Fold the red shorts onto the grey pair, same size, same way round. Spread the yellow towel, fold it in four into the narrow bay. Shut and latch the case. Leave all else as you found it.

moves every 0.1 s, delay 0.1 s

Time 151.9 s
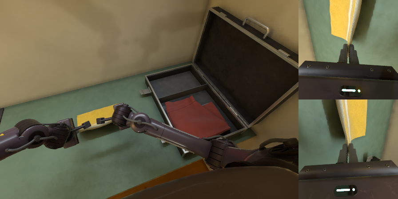C551 R465661349481585550470447580004e558617287 L412661329482585550530553421004e377567244 E480552

R508518480e510499498 L508517480
R508517481e510499500 L507518481
R508517481e509499499 L507517481
R508517481e508498499 L508517481
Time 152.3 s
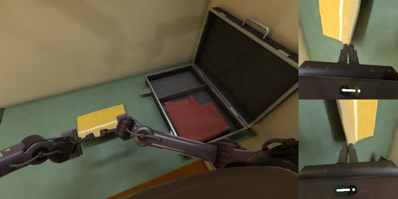C551 R468669340481585550470447579004e564617285 L415669321482585550530553421004e377569241 E480552

R508517480e508498500 L508516480
R508516480500500500500e507499500 L509515480
R509515479499500500500e506499499 L509515479499500500500
R508514478498500500500 L509515479498500499500
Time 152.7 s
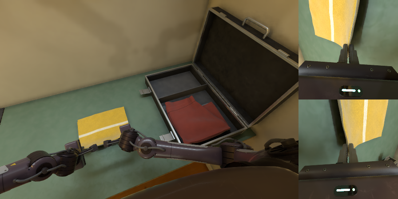C551 R471677332481585549470447580004e568616285 L419677312482585550530553420004e377572239 E480552

R509514479498500499500 L509514478
R507511483 L507510482499500499500
R505507487499500500500 L505507487
R503503493 L503503493499500500500e501500504
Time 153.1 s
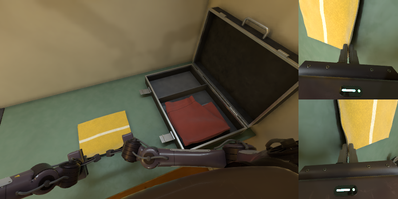C551 R474682324482586547470450581004e571616284 L422682304483586548530551419004e378575238 E480552

hold
hold
hold
R502499498498500499510 L501499499498500500510
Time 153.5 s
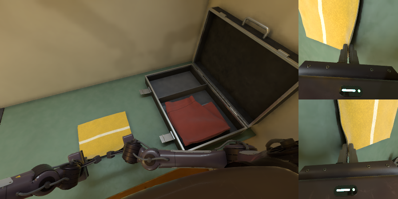C551 R474683322482587547470450581004e571616284 L422683303483587547530550419004e378574238 E480552

R502499497496500498519 L502499497496500499519
R504497492493500497500 L504497491493500497500
R506494486490500496522 L506494486490500496522
R506486486489500496500 L506487486488500496500
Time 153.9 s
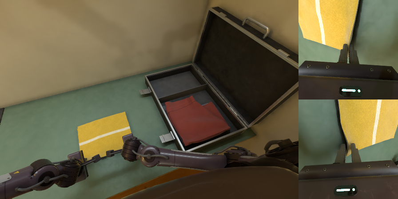C551 R476682320485591539468458585021e571617279 L423682300486591540531542415009e377574238 E480552

R504479489488500496504 L504479490488500496514
R503475495489500495500 L502474495488499496500
R501474500490499495500 L500474499489498496500
R500480504493494496500 L501480503493494497500
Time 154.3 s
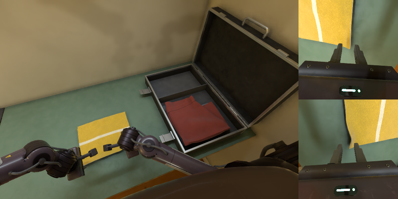C551 R477673317492597523465476591030e565622266 L424673297492597523534524409031e377571239 E480552

R501488506497490498504 L503486505496490498504
R502491509498489498500 L507490507497489498500
R503491511498489498500 L510491508498488498500
R504492514498489498500 L512491510498488498500
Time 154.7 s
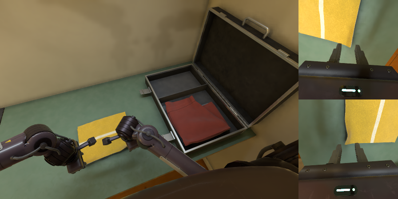C551 R477667320493599515451483586034e556624261 L426667300493598516548517414035e378570243 E480552

R504492516498489498505 L514492511498489498504e510499522
R505493519499489498500 L517493513498489498500e513501524
R506494522499488498500 L520494514498488498500
R508494525498488498500 L523494515498488498500e519503528
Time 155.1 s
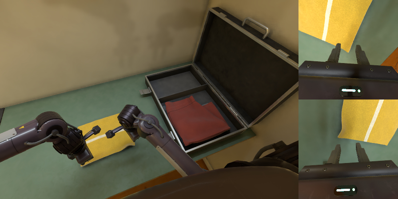C551 R479664328494599511437487576039e548624260 L432664305494599511563513424039e382571252 E480552

R508494527498489498504 L526494517498489498504e520493533
R509495529498489498500 L528495519498489498500e523489535
R510495531498489498500 L530496521498489498500e526490534
R511496533498489498500 L533496522498489498500e531491534
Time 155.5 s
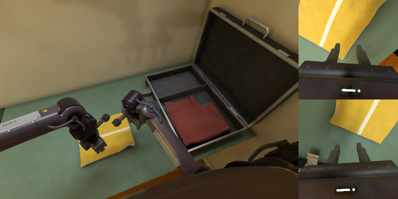C551 R482662341495600506423492564043e539622266 L444662313495600507577508436043e391569265 E480552

R511496536499489498504 L535496523498489498504e533494531
R512497539499489498500 L537496524498489498500e537493530
R513497540499488498500 L539497525498488498500e541494528
R513497542499488498500 L541498528498488498500
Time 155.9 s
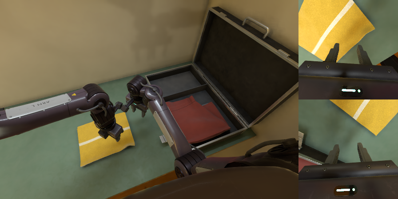C551 R487661357498600503413497550047e533618278 L460661324497600503587504450047e405565279 E480552

R513497543498489498503 L541498528499489498504
R512498536499492499500 L535499522499492498500
R508498526500494499500 L525499515499494499500
R504498512 L513498507
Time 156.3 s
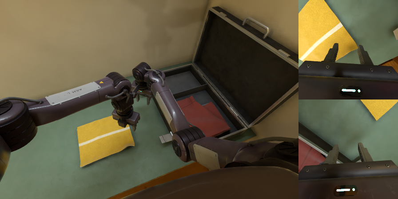C552 R492661374500600500407500536050e531610293 L476661335500600499593500464051e424566286 E480552

hold
hold
hold
hold
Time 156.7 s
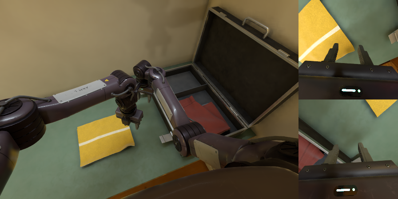C551 R492660377500600500406500534050e532608297 L478660336499600500594500466051e428567288 E480552

hold
L499500499
R499499499
hold
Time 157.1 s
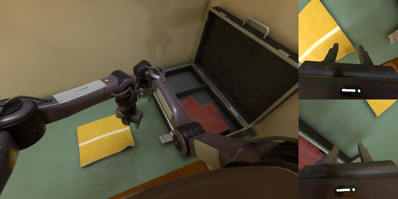C552 R492661377500600500406500534050e532608297 L478661336500600500594500466051e428567288 E480552

hold
hold
B500500501
B500497506
B499492517
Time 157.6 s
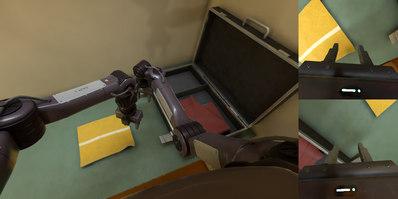C551 R492661377500600500406500534050e532608297 L478661336500600500594500466051e428567288 E480552

B498487530
B497483540
B497478550
B496474559
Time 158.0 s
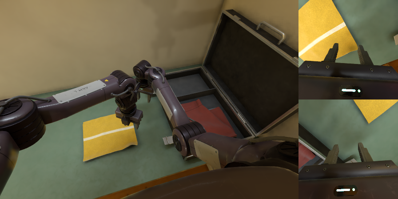C551 R492661377500600500406500534050e532608297 L478661336500600500594500466051e429567288 E480552

R500499499 B496471566
B496469571
B497468573
B497468575
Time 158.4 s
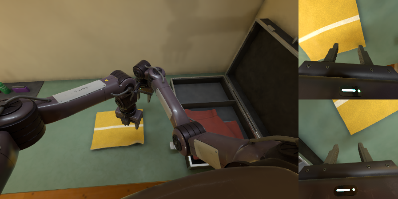C551 R492660377500600500406500534050e532608297 L478661337500600500594500466051e428567290 E480552

B496468574
B496469570
B496471566
B497474559
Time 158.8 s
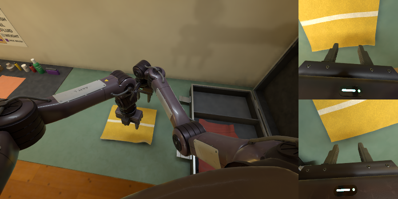C551 R492661377500600500406500534050e532608297 L478661336500600500594500466051e428567288 E480552

B497478551
B498483540
B498487530
B499492518
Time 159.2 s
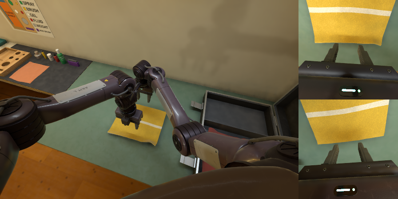C551 R492661377500600500406500534050e531608298 L477661336499600500594500466051e428567288 E480552

hold
hold
hold
hold
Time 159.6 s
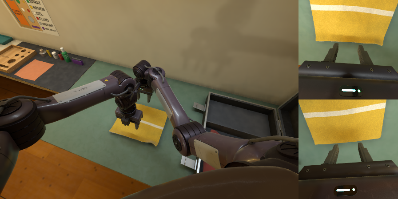C551 R492661377500600500406500534050e532608297 L478661336500600500594500466051e428567288 E480552

hold
R500500498 L500500499
R500505498 L500505498
R501511498500500500503 L500511498500500500503
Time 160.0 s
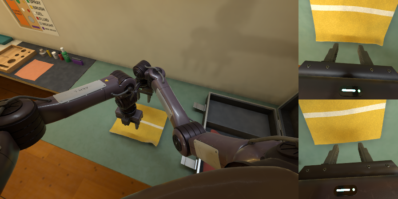C551 R492661377500600500406500534050e532608297 L478661337500600500594500466051e428567288 E480552

R501517498 L500518499
R501522498500500500504 L501523499
R501525498 L500525498
R501525498501500500505 L500525498
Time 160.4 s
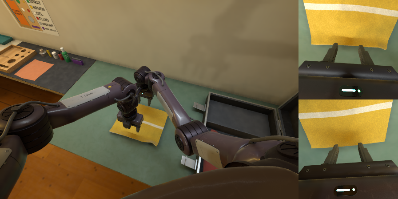C551 R493670377500600500406501534054e534608298 L478670336500600499594500466054e431571287 E480552

R500525498 L500525499
R500524498 L500524499
R501519498 L501519498
R501512498500500501500 L500513498501500499503
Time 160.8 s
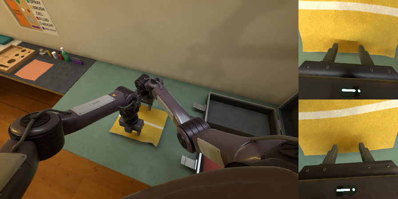C551 R493682376501600500406501534055e536607300 L478681336500600499594500466054e436577286 E480552

R500505498 L499506499
L499501498
R499499498
hold
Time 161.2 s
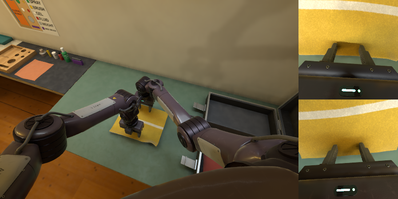C551 R493684376500600500406500534055e536607301 L478684336500600500594500465057e437579285 E480552

hold
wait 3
R499497497
hold
hold
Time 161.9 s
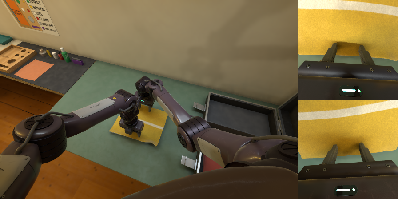C551 R493684376500600500406500534055e536607301 L478684336500600500594500466057e437579285 E480552

R500499498 L499499498
hold
R500500498
R500505499 L499504498500500501500
R500509499500500499500 L499508498
R500508499 L500507498
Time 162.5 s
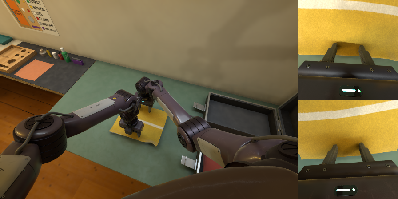C551 R493685376500600500406500534055e536607301 L478684336500600500594500466057e438579285 E480552

R500506498 L499504499
R500506498
hold
hold
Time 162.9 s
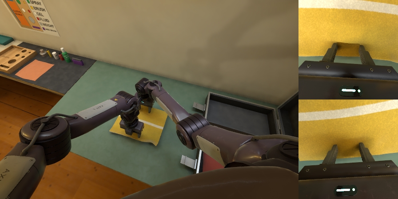C551 R492687377500600500406500534055e535605304 L478687337499600500594501466056e439581286 E480552

R500505498
L499504499
hold
L499503499
R500504498
L499503499
R500505498
hold
R500504498500500500493 L499502499500500500490
L499503499500500500490
L499503499500500500490
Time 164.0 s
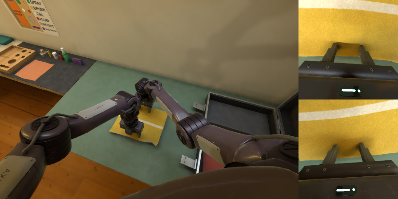C551 R492687377501600500406500534055e535605304 L478686337500600500594500465056e440580286 E480552

R500505498500500500504 L499503499500500500497
L499503498500500500503
hold
R501504498500501500495 L499503498500500500493
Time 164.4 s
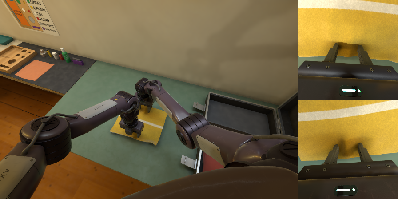C551 R492687377500600500406500534048e535605304 L478686337500600500594500465050e440580286 E480552

hold
R501505497499500500500
L499503498500500500504
hold
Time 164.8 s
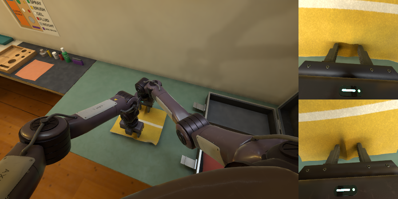C551 R492687377500600500406500534044e535605304 L478686337500600500594500465050e439580286 E480552

hold
R502505497500500500493 L499503498500500500494
hold
hold
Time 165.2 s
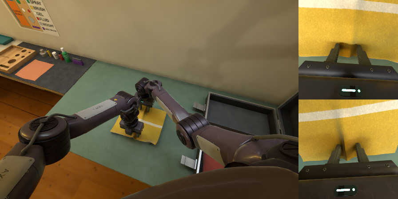C551 R492687377500600500406500534038e535605303 L478686337500600500594500465044e439580286 E480552

L499504498
hold
L499503498
R501505497499500499494 L499503498499500500494
hold
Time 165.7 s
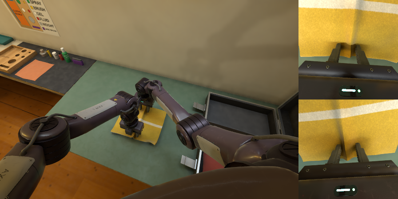C551 R492687378500600501406499534038e535605303 L478686337500600500594500465038e439580286 E480552

hold
hold
L499504498
hold
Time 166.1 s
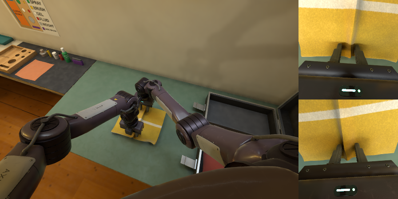C551 R492686378500600500406500534032e535605304 L478686337500600500594500465032e440580286 E480552

R502505497500500500494 L499503498500500500494
hold
hold
L499504498
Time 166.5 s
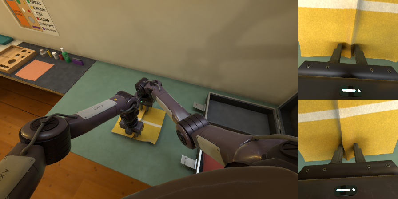C551 R492686378500600501406499534027e535605303 L478686337500600500594500465032e439580286 E480552

L499504498500500501490
hold
L499503498500500500508
hold
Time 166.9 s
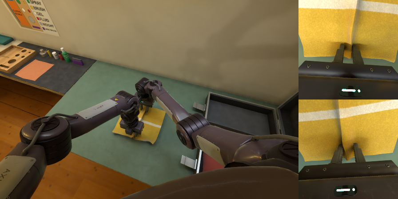C551 R492686378500600501406499534027e535605303 L478686337499600500594501465020e440580286 E480552

hold
hold
R502505496499500499493 L499504497500500500493
hold
